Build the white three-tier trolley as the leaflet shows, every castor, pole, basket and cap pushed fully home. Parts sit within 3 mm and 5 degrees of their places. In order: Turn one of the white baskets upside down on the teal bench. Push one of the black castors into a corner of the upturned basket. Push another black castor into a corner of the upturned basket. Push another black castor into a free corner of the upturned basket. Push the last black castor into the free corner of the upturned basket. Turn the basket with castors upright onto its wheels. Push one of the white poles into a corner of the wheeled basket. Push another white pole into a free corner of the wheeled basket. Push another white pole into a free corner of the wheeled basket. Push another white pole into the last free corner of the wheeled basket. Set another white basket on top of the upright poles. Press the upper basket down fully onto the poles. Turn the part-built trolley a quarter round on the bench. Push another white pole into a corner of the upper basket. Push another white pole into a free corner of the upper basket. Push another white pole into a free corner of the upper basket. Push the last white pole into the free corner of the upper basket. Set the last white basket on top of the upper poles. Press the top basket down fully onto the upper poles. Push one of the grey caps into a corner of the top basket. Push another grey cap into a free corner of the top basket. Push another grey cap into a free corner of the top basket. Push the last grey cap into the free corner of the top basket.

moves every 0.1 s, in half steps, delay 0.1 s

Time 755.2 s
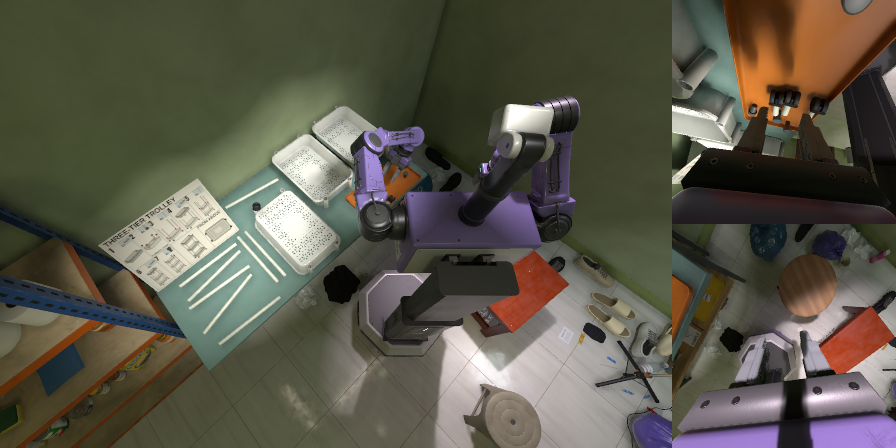C564 R648775434500598518600500499044e633643395 L553791452460584463572504431044e521702422

L517516497495504497500
hold
L501504498
hold
hold
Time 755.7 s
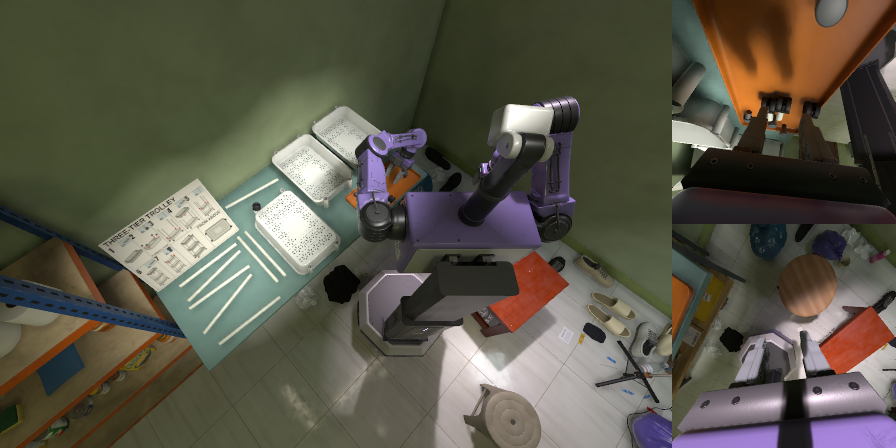C564 R648774434500598518600500499044e633643395 L556794452461584462570500429044e525706422

L500500500
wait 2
L498512496500502500500
L493526493
L489546488500504500500
L488562486
L490566490
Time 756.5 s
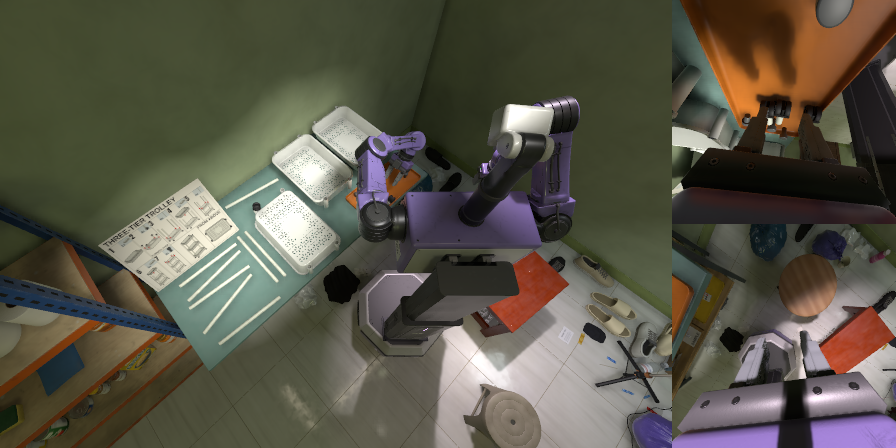C564 R648774434500598518600500499044e633643395 L555798450460584462569500428044e525708422

L495562494
L495550494
L491536491
L484524484
L476512478
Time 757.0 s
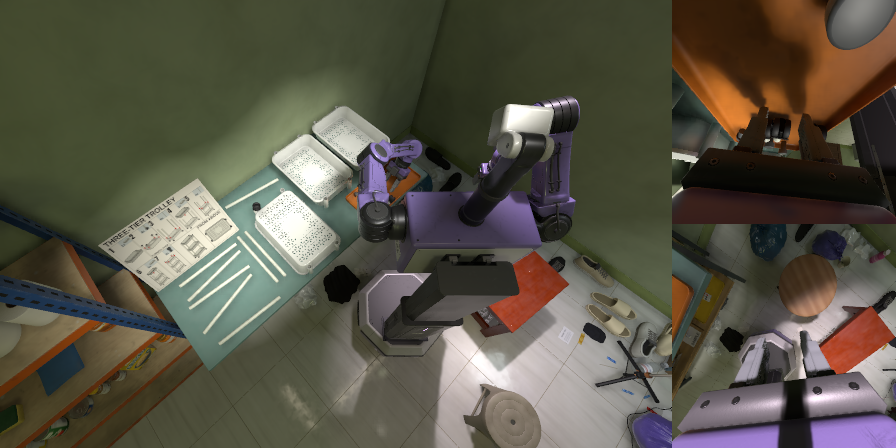C564 R648775434500598518600500499044e633643395 L553808449460584462569500427044e526714420

L472506473
L471502472
L476502475e461494500
L479504481e471498499
hold
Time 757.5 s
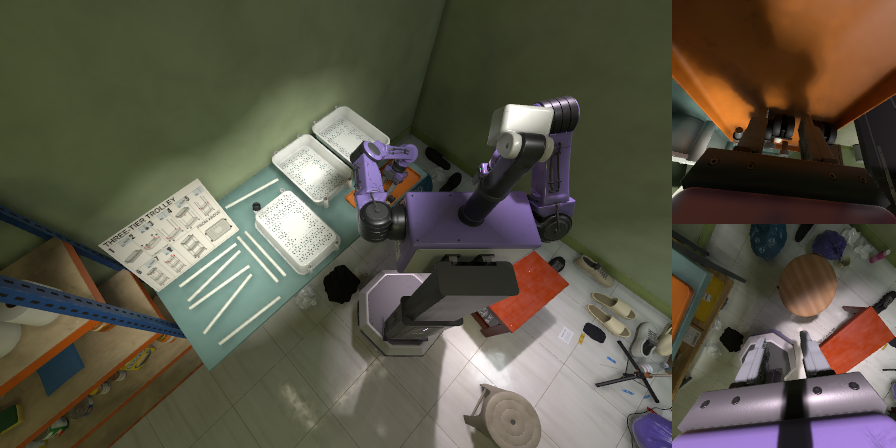C564 R648774434500598518600500499044e633643395 L549809444460584463569500427044e520712421

L492504494
hold
hold
L501502498500500500460
L501502498500500500460
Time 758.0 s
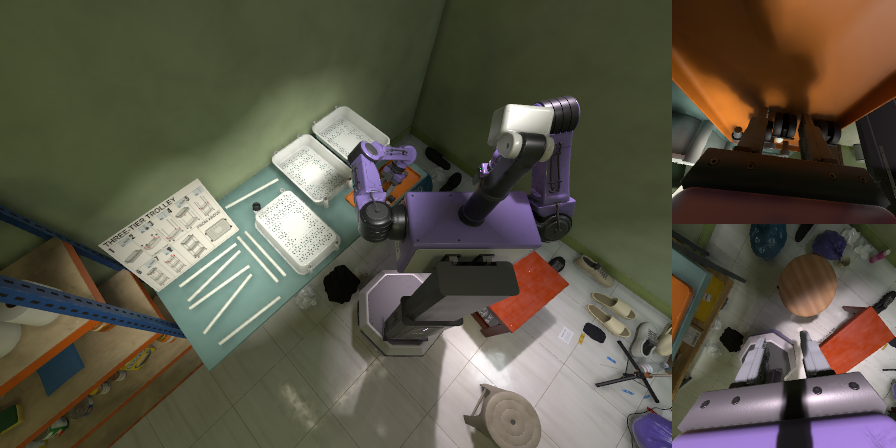C564 R648775434500598518600500499044e633643395 L547810443460584462569500427044e518713421

L500502500500500500461
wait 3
L500496500
L500486500
L500462500
L500436500
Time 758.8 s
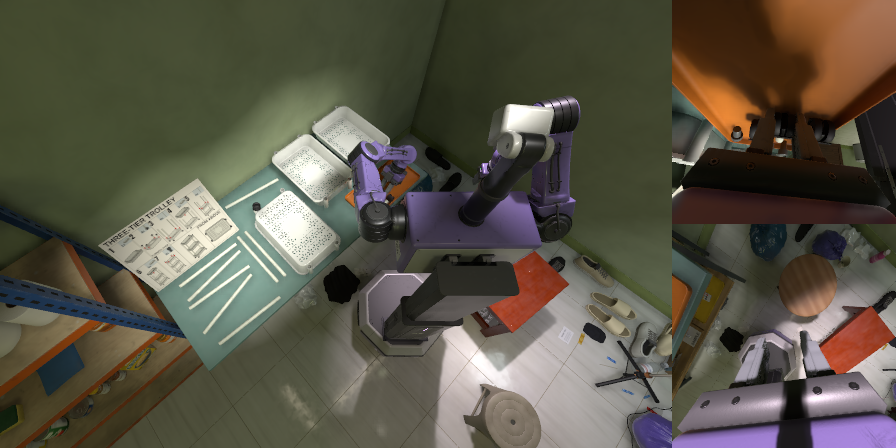C564 R648775434500598518600500499044e633643395 L547809443460584462569500427026e518712421

L496416502503498502500
L489412502506494502500
L475420504515488503500e448434498
L461436507524482505500
L447452509531476505500
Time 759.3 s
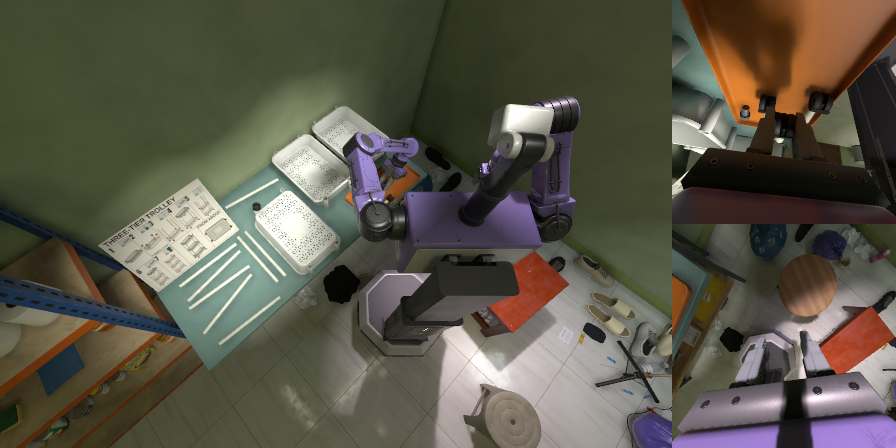C564 R648775434500598518600500499044e633643395 L546796444461585465570503429026e513701422

L439462511537470507500
L430470512541468507500
L428474513543468508500
L425476513543468508500
L423478512543468508500e435458467
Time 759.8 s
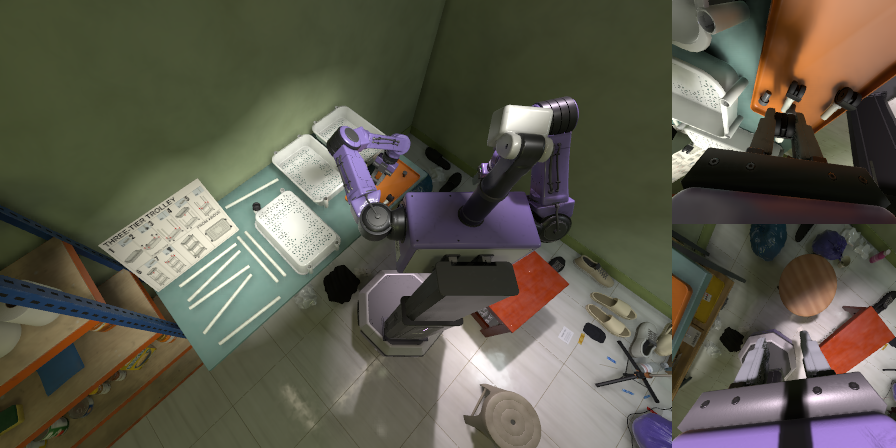C564 R648774434500598518600500499044e632643395 L535788446462590479581521445026e500691418

L422480513543468508500e435466464
L420482512543468508500
L420484512543468508500
L420484512545468509500
L420484512545468509500
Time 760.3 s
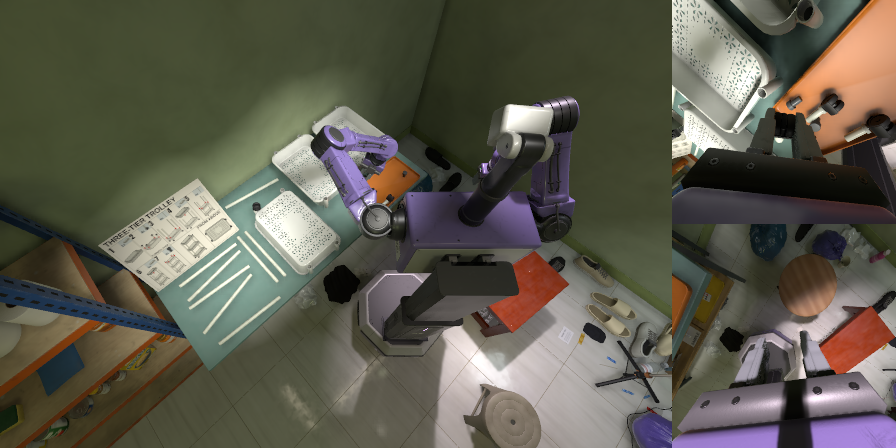C564 R648774434500598518600500499044e633643395 L520785448460592496588537471026e488684411

L419484511545468509500e453482462
L417484510543468508500e453490462
L417484510544468511500
L417484510544468511500
L418486508544468511500
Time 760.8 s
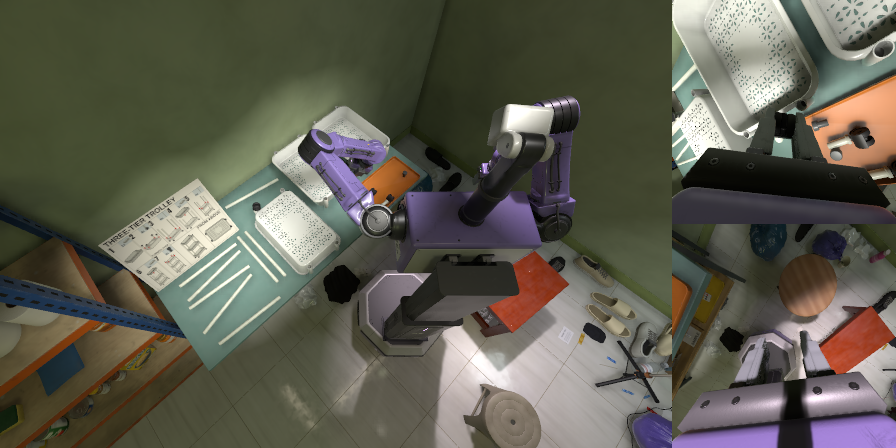C564 R648774434500598518600500499044e633643396 L505782451454588513589546502026e479680404

L417486507544468511500e465498466
L415486506544468511500e467502467
L415484506544468511500e469506468
L415484506542468510500e472506470
L415484506542466510500e476510475
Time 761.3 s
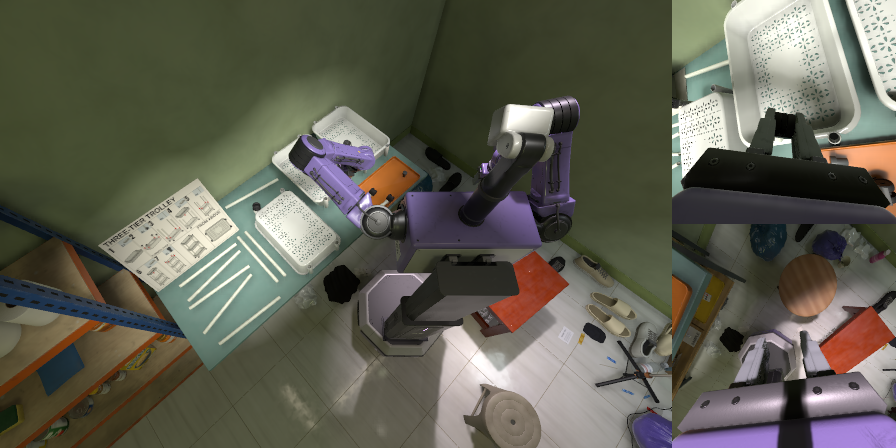C564 R648774434500598518600500499044e633643395 L489779452444579526582547534026e472679398

L415484506542466510500e477510477
L414486503544466511500e477508477
L416486502544466511500e479510478
L414486501541466512500e484514484
L414486501542466510500e484516484
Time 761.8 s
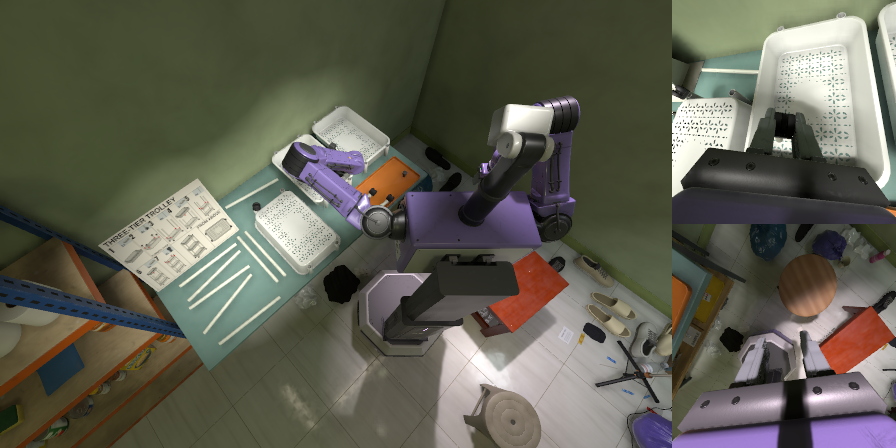C564 R648775434500598518600500499044e633643395 L473776453433566533568538562026e468681393

L412488499541466512500e484514484
L413488498542466510500e488520489
L413490498542466510500e488518489
L415490496542466510500e488520489
L416492494540466509500
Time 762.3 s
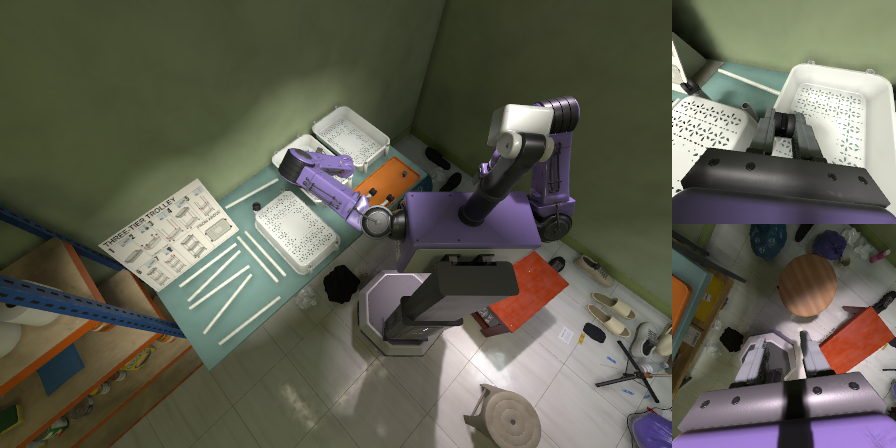C564 R648774434500598518600500499044e633643395 L459774453423554533552524582026e465684390

L421496493539468508500
L433498494533474506500
L449502496524480505500
L469502495515488503500
hold
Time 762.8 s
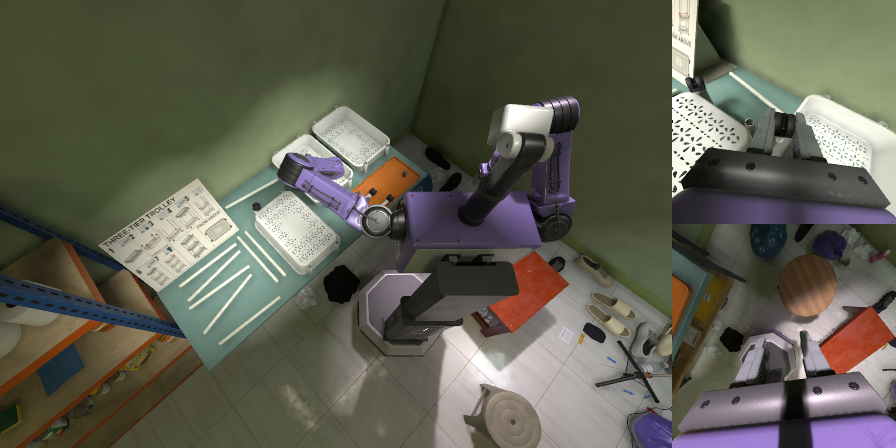C564 R648774434500598518600500499044e633643395 L443773452413542528531503595026e463687389

hold
hold
L500500500
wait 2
L492500490
L482502477
L467506460
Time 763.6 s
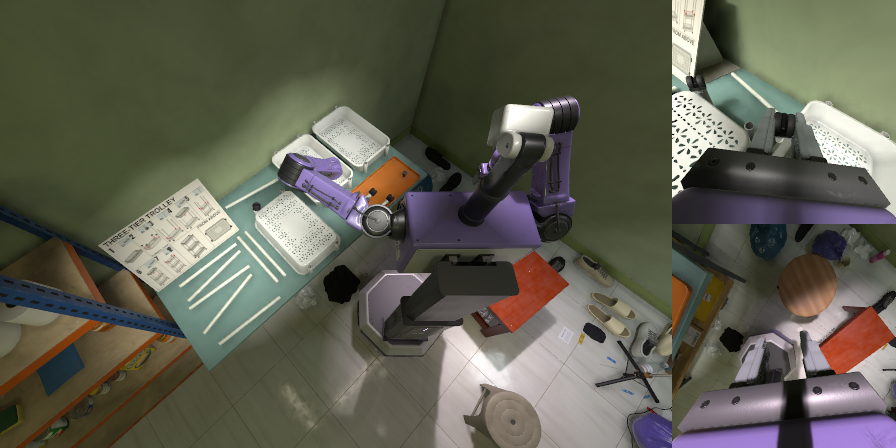C564 R648774434500598518600500499044e633643395 L441774452412540526529500596026e463688389

L454508448e467508443
L450510443e465516436
L454512448e467514435
L464512457e475514448
L475510470
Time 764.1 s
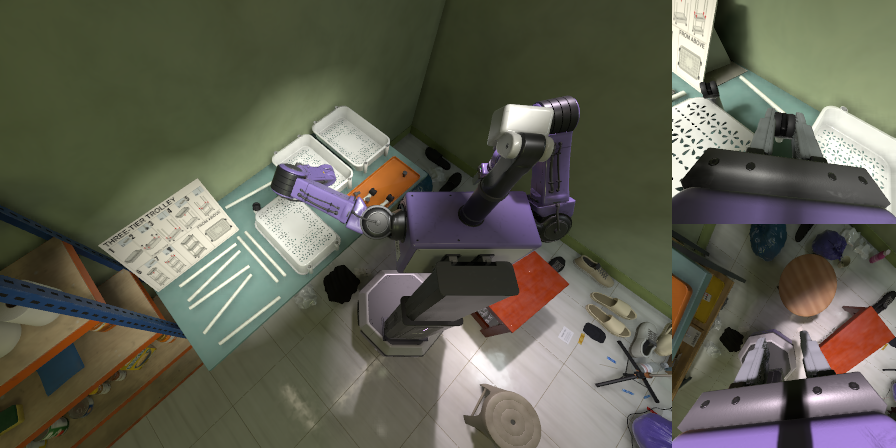C564 R648774434500598518600500499044e633643395 L433775443412540526529500596026e458689379

L485508482
L492508490
L498512496
L500516497
L500518500
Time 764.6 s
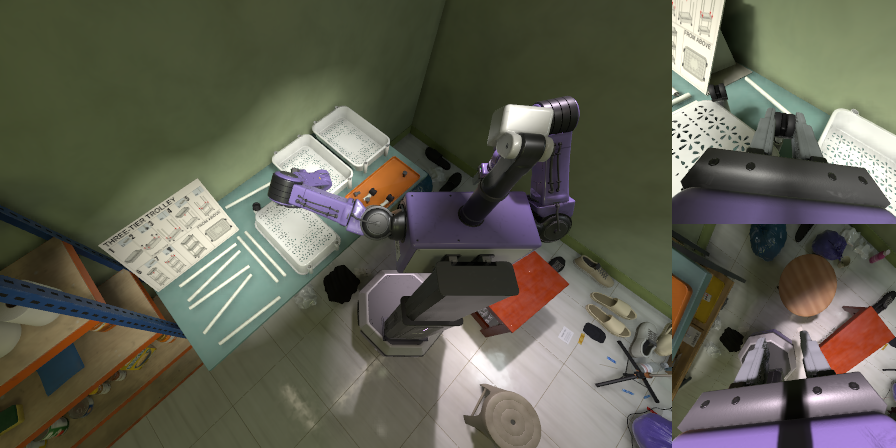C564 R648774434500598518600500499044e633643395 L430777440412540526529500596026e456691376

L500516500
hold
hold
hold
hold
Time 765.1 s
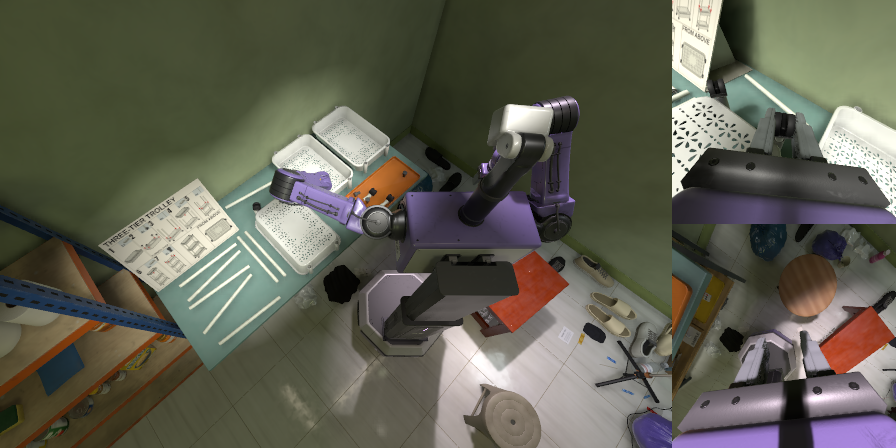C564 R648774434500598518600500499044e633643395 L430780439412540526529500596026e457691378

L500490500
L500480500
L500472500
L500468500
L501476498
hold
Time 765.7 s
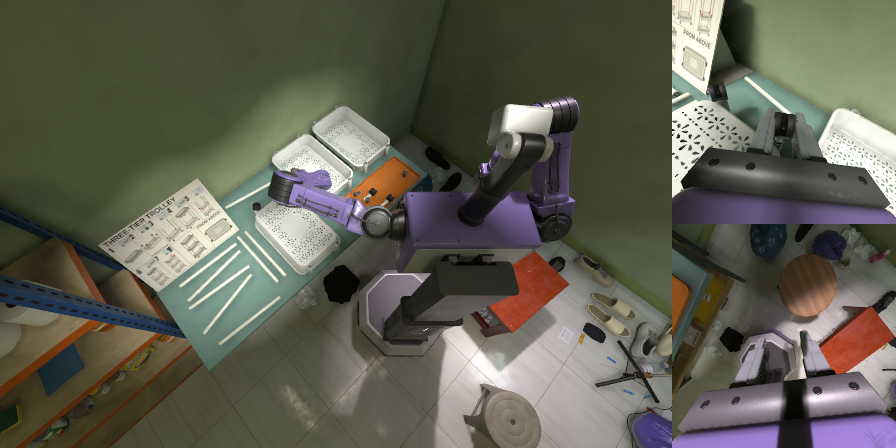C564 R648774434500598518600500499044e633643395 L430777439412540527529500596026e456690375

hold
hold
hold
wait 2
L500502500501500508500
L499504502502500514500
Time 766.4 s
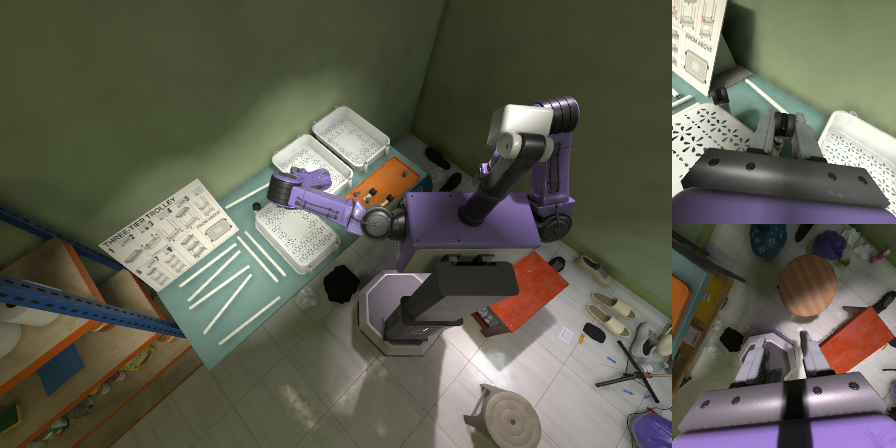C564 R648774434500598518600500499044e633643395 L430775439412540526529500596026e455690374

L500508503503500520500
L502512504503500520500
L503512502
L502512501
L500514500
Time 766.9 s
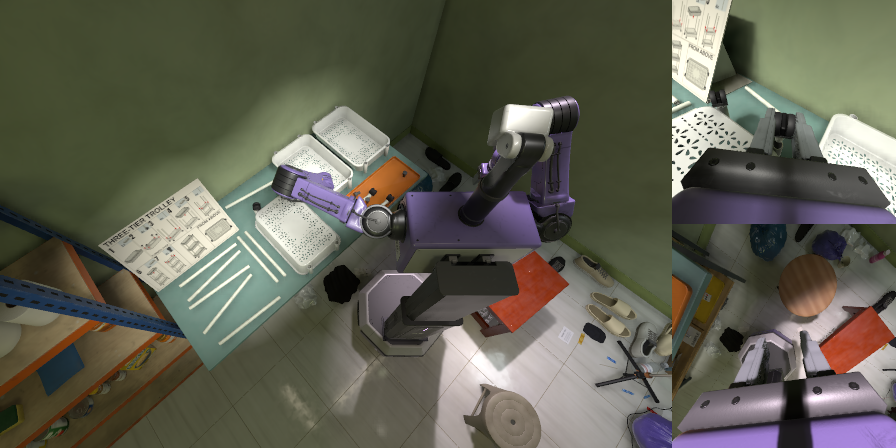C564 R648775434500598518600500499044e633643395 L430777440409530527529501596026e458691381

L500518500e505510511
L500518500
L500516500
hold
hold
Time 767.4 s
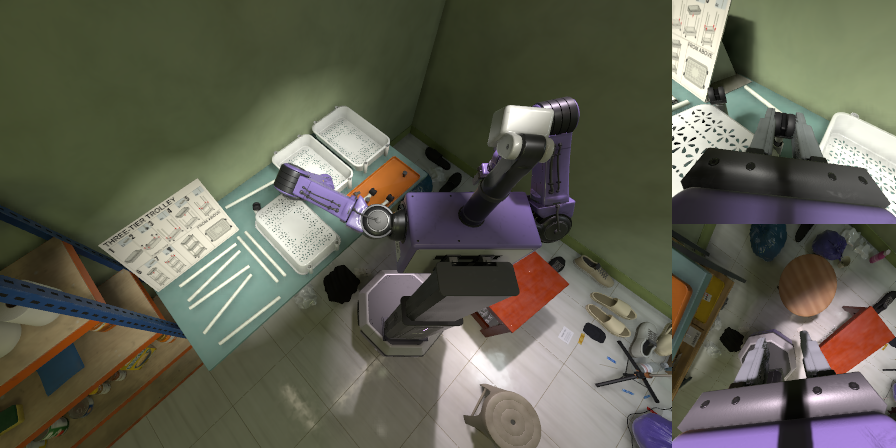C564 R649774434500598518600500499044e632643395 L430778440408528527529501596026e460693384

hold
hold
L498502499
L498492499
L498482499
L498474499
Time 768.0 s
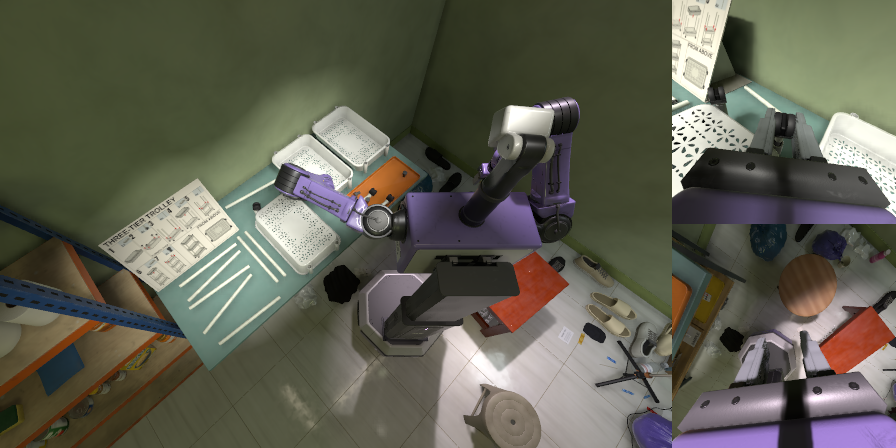C564 R649775434500598518600500499044e632643395 L430778440408529527529501596026e460693384

L500474500
hold
hold
hold
hold
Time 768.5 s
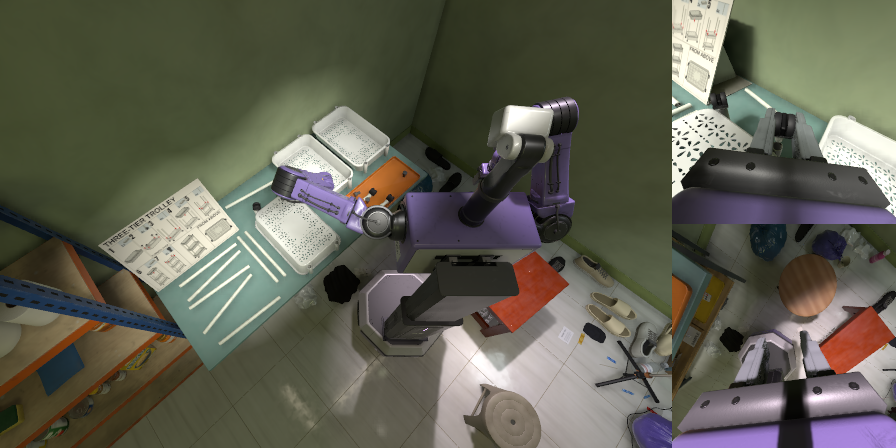C564 R648774434500598518600500499044e632643395 L430775440408530527529501596026e458691381

hold
hold
L502502497499500494500
L504504498495500489500
L504508498496500485500
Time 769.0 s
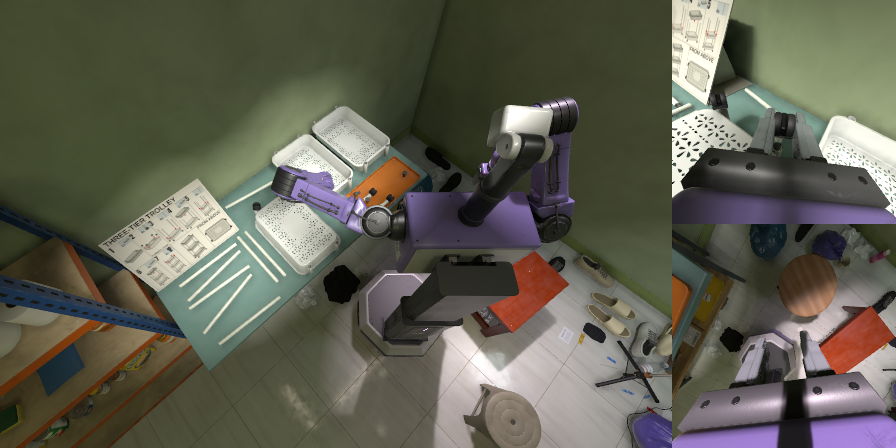C564 R648774434500598518600500499044e632643395 L430775440409530527529501596026e458691380

L506510499496500485500
L504512498e493500485
L503512500497500493500e496504492
L500514500
L500516500
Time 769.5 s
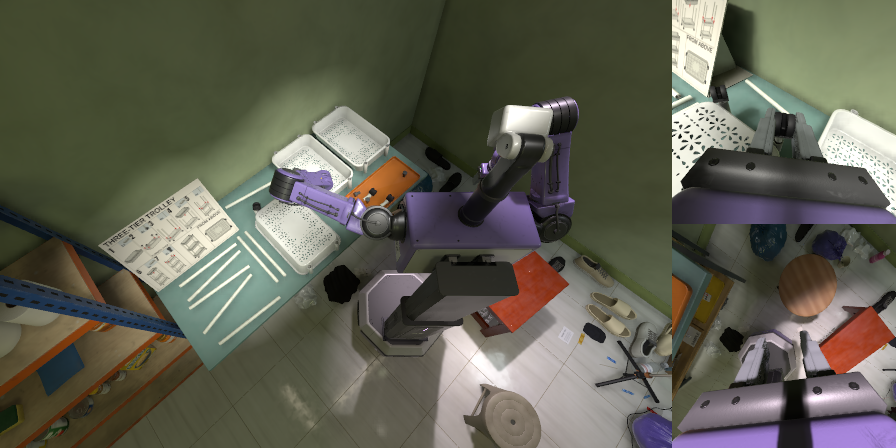C564 R648774434500598518600500499044e632643395 L430777440411538526529501596026e457690378

L500518500
L500514500
L500510500
hold
hold
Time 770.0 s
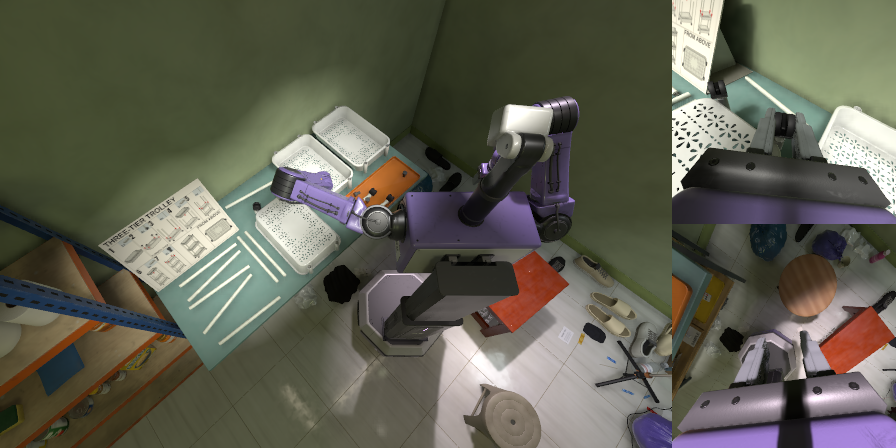C564 R648774434500598518600500499044e633643395 L430779440411538526529501596026e458691380

hold
L501504498
L501510498
L500518500
L500526500
L500530500
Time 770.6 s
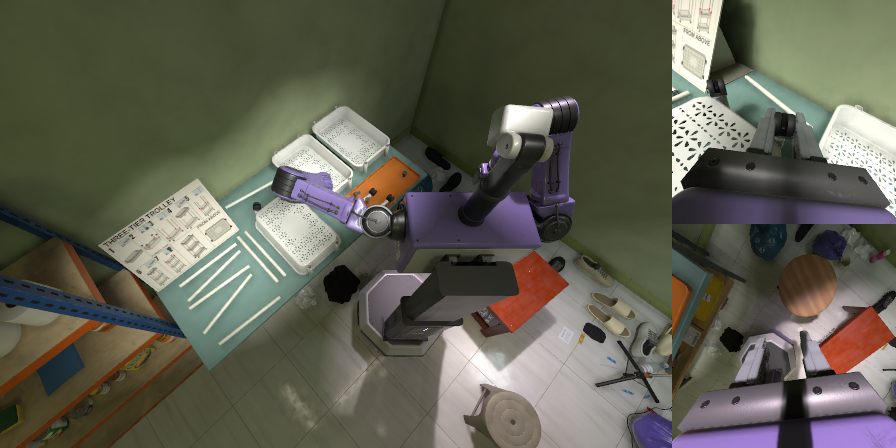C564 R648774434500598518600500499044e633643395 L430780440411538526529501596026e458692381

L500534500
L500534500
L500534500
L500530500
L500524500
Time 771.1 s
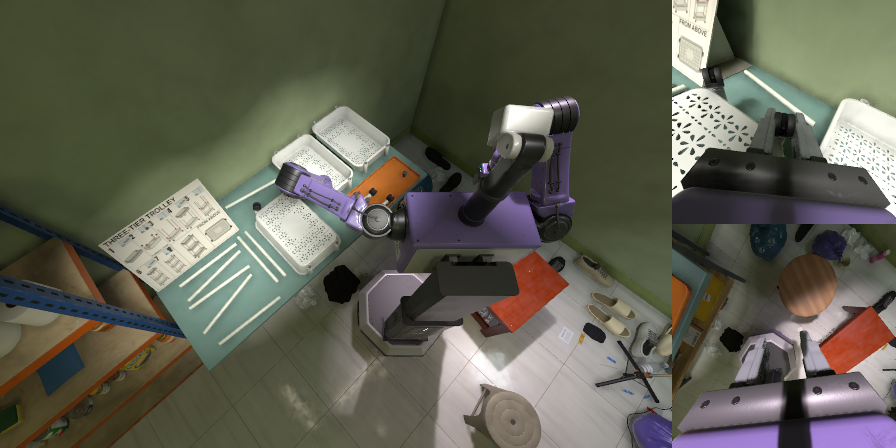C564 R648774434500598518600500499044e633643395 L430786440411538526529501596026e461694386

L501518498
hold
hold
hold
hold
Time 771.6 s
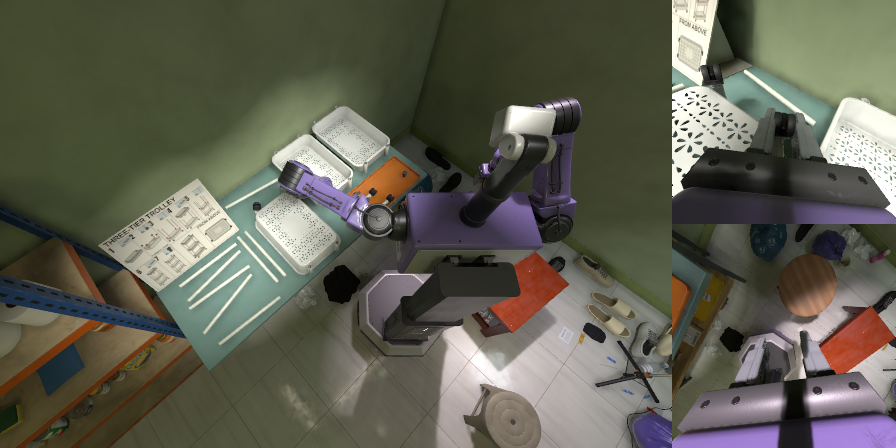C564 R649774434500598518600500499044e633643395 L430787440411536526529501596026e462695388

L500512500
L500506500499500494518
L500504500
L499494502
hold
L504492498
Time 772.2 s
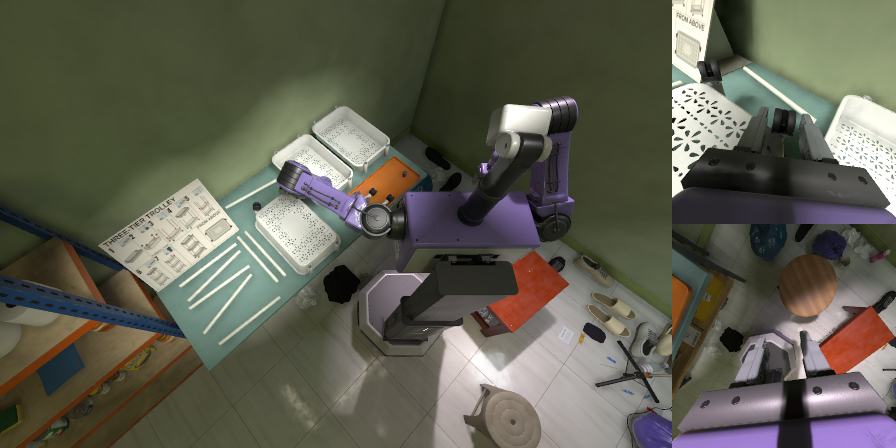C564 R648775435500598517600500499044e633643395 L430789440411538526529501596044e462694388

L508492499
L515490496e496496492
L533478491e492492484
L549468486e489488480
L556460483e487490476
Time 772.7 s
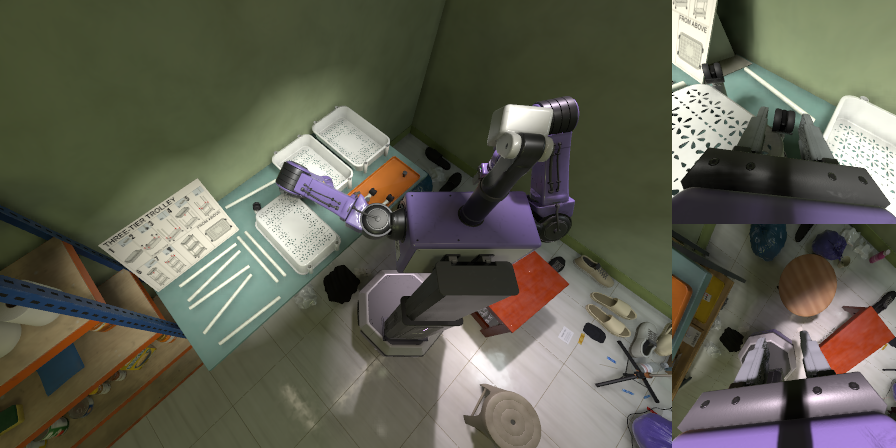C564 R648774434500598518600500499044e633643395 L432787439412538526529501596044e461693386

L553464484499500502500
L537474489
hold
hold
hold
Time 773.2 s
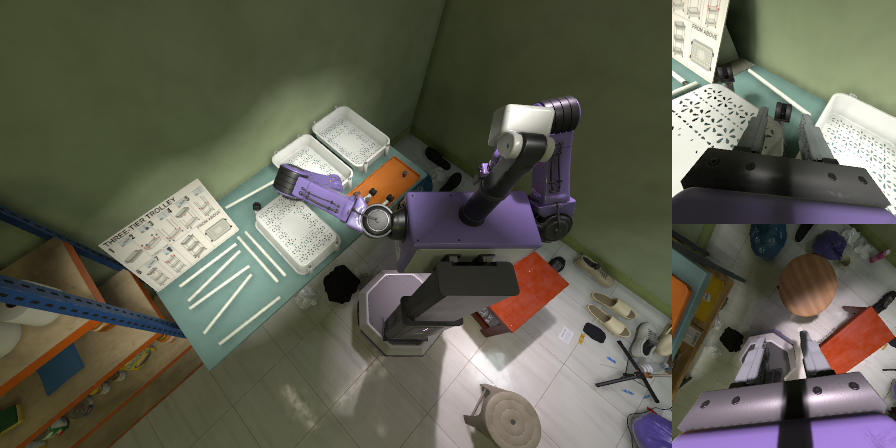C564 R648774434500598518600500499044e633643396 L441781437411538526529501596044e459692383

hold
L508496503497502498500
L515494506492506497500
L531490515485512497500
L547490521476518495500
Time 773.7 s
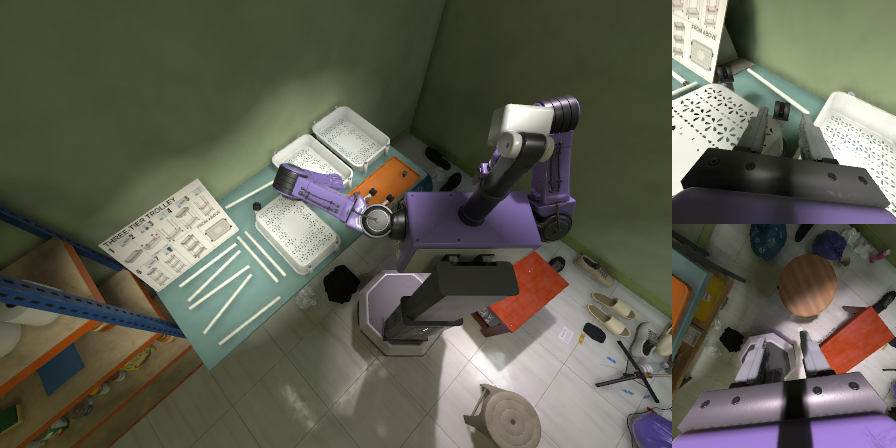C564 R648774434500598518600500499044e633643396 L442780437412540527530503595044e459691383

L562492527469524493500
L572496529463526491500e513478519
L578498528460528491500
L580502529460530491500
L581504528458532490500
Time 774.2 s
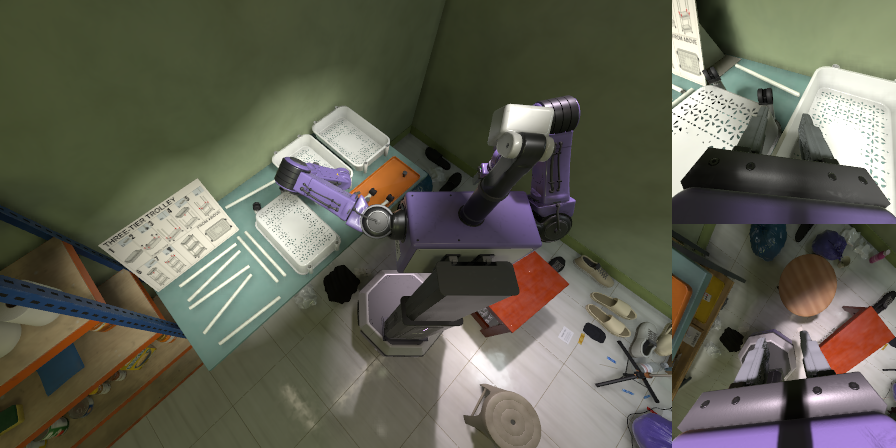C564 R648774434500598518600500499044e633643396 L453779441418548530543519588044e461688386

L581506528459532488500e524480529
L584506527459532488500e524482529
L585506526459530488500e525484530
L583506524459530488500e527486531
L583508522459530488500e529486532
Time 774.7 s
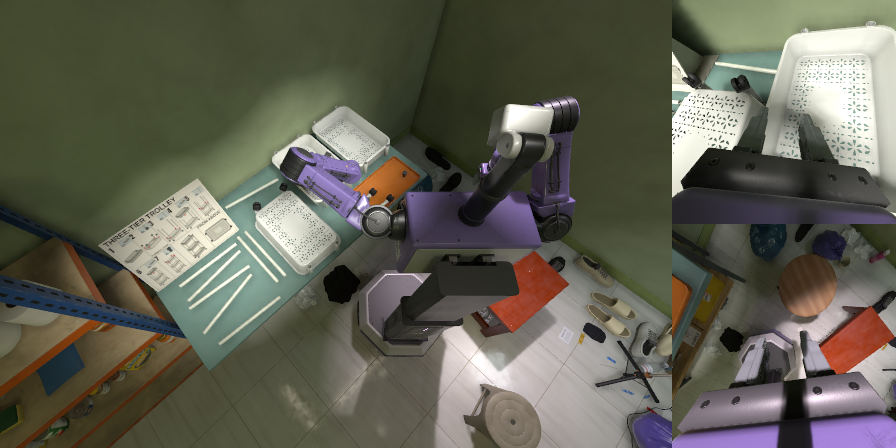C564 R648774434500598518600500499044e633643395 L470780447428563531563538568044e466684392

L583508522459532488500e528486530
L584510520459532488500e530488531
L584510520458532487500e531494532
L583510517458530487500e533496533
L582510516458530487500e533498533
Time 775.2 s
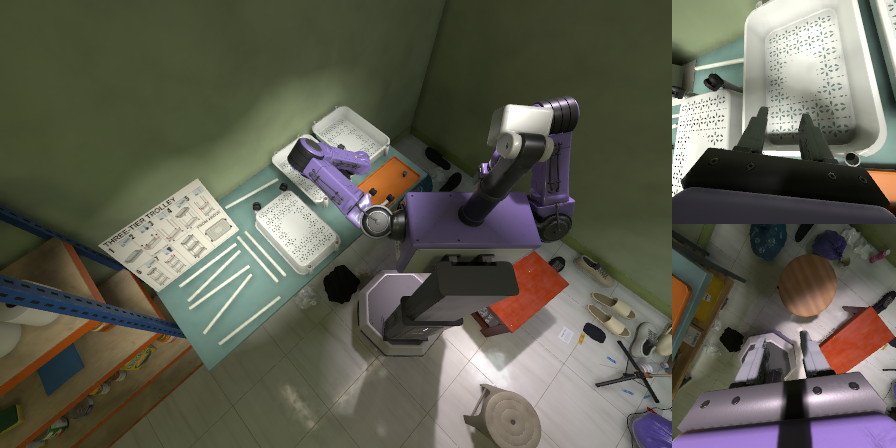C564 R648774434500598518600500499044e633643395 L485782451439575525577548542044e472682398

L583510514458530487500e535502534
L583510514458530487500
L584510513458530487500
L582510512459530486500
L582512512459530486500
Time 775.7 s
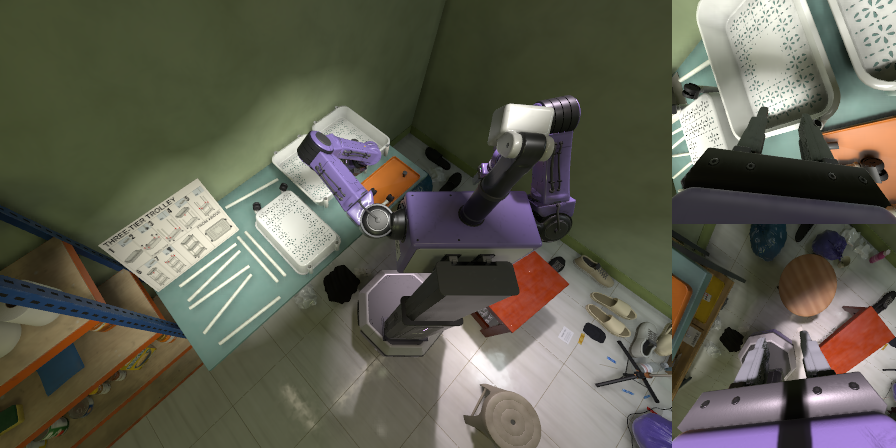C564 R648774434500598518600500499044e633643396 L500784454449585514586550512044e479682405

L582512509459530486500
L580512508458530487500e545524534
L581510506458528487500e547526533
L581512506458528487500e550530533
L581512503458528487500e555534534
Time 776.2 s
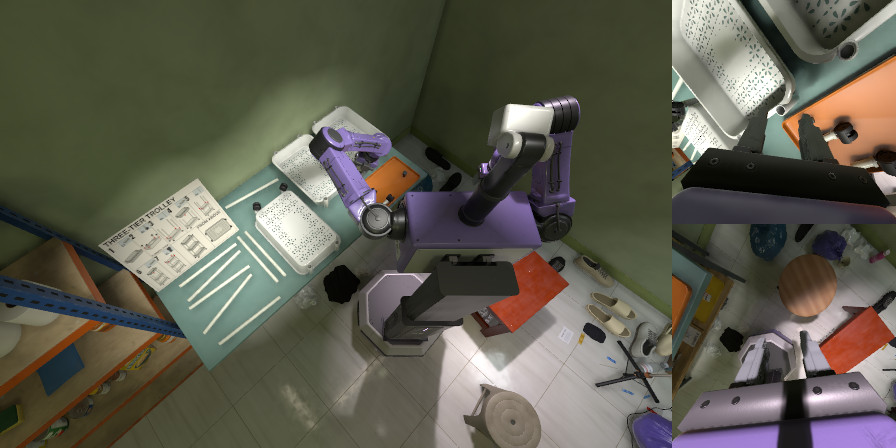C564 R648775434500598518600500499044e633643396 L514786455457590500589543486044e487685411

L581514503459528486500e557540533
L579514502458528487500
L579514499458528487500
L577516498458528487500
L578518497458528487500
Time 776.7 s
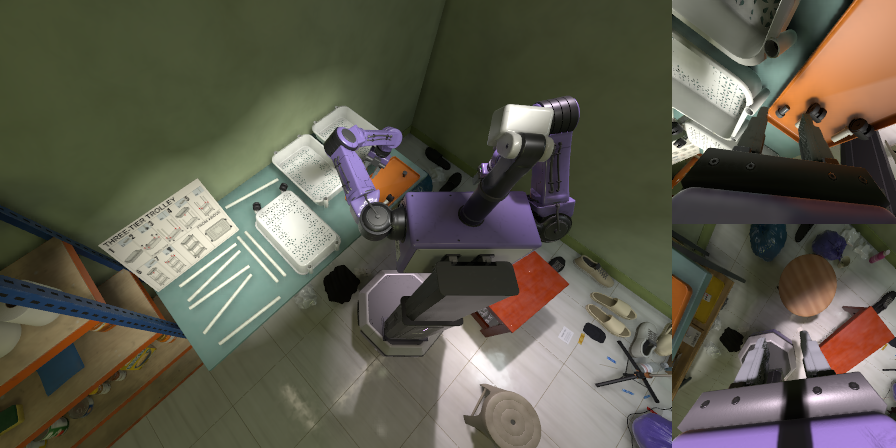C564 R648774434500598518600500499044e633643395 L530788456463591480587526457044e498692418

L575520494459528488500
L570524491461528490500
L560528488465524490500
L546530486471520492500
L531528487480514493500
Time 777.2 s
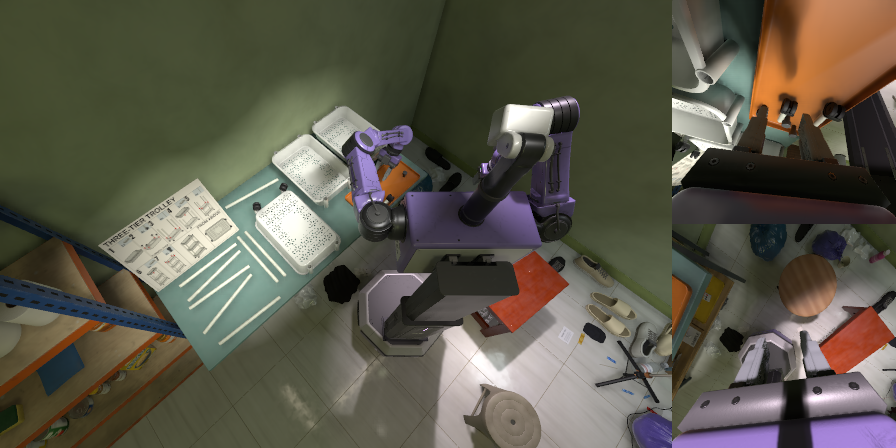C564 R648774434500598518600500499044e633643395 L543793455464586463578506438044e513701422

L520522489
L510514492494504498500
hold
hold
hold
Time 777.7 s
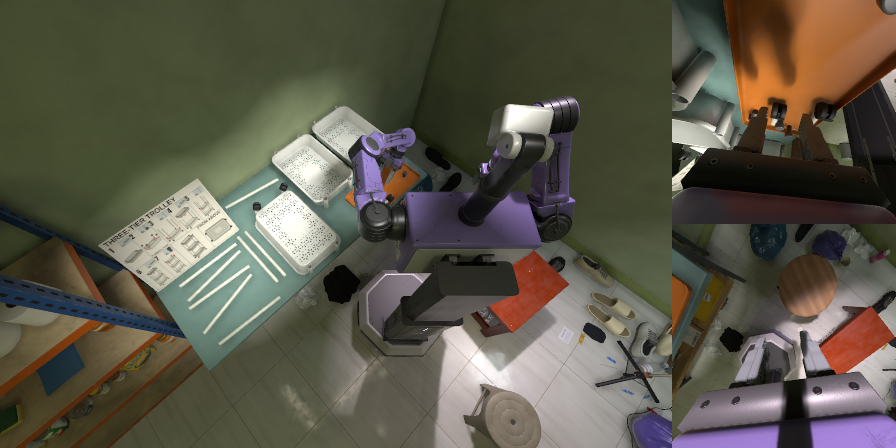C564 R648774434500598518600500499044e633643395 L547796453464584459575500434044e519707422

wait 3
L490502493500506500500
L480506483500510500500
L465518470500516500500
L457532460500518500500e450500491
L454546458500516500500e453514491
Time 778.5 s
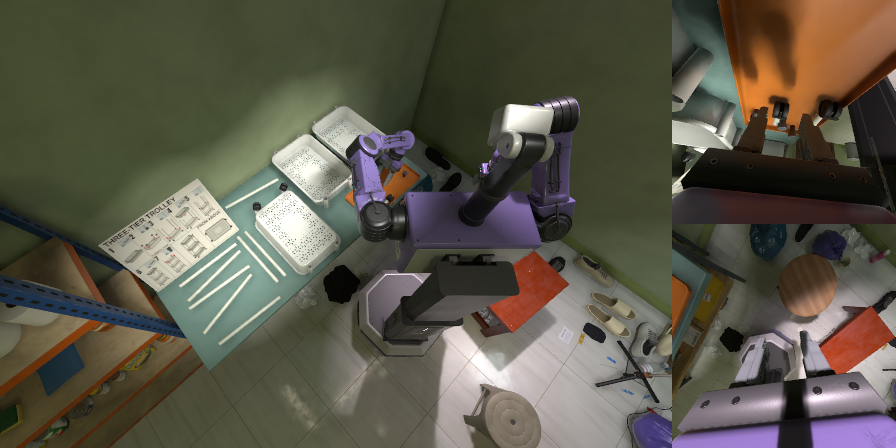C564 R648775434500598518600500499044e633643395 L544797451462584461572500431044e516706422

L459556461
L468554470
L476548478
L483536483
L488528489
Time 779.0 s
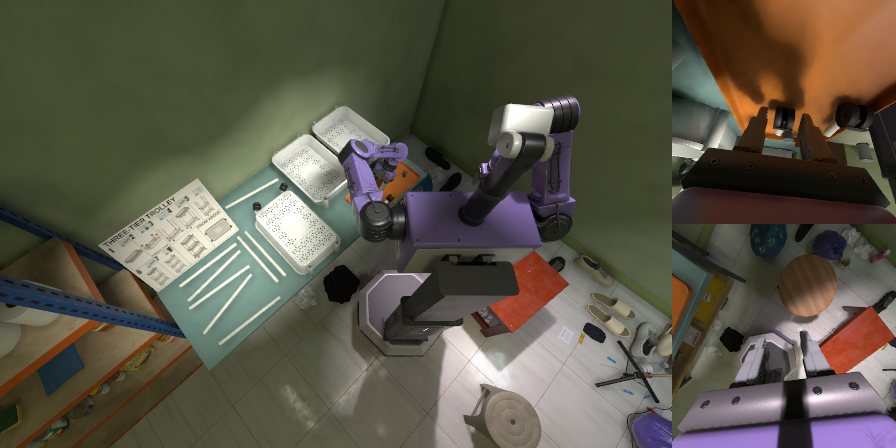C564 R648775434500598518600500499044e633643396 L537807444460584463568500427044e510709420

L491518491
hold
hold
hold
L500502500500500500460
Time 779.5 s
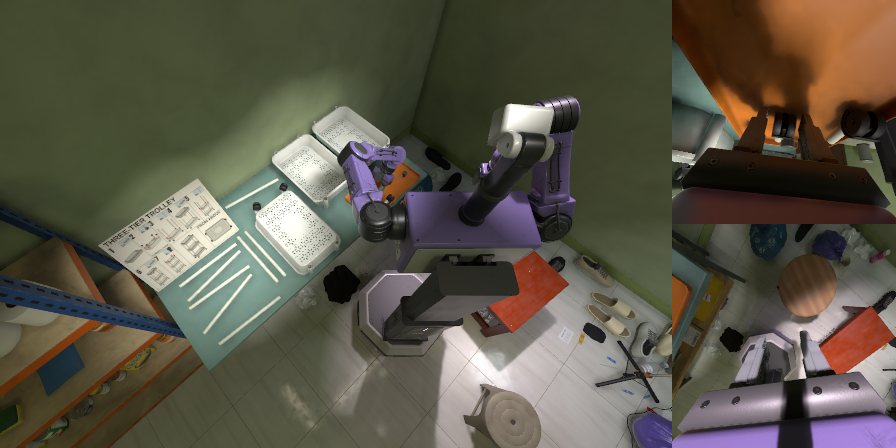C564 R648774434500598518600500499044e633643396 L536810443460584463568500427044e509711420

L500502500500500500460
L500502500500500500472
hold
hold
hold
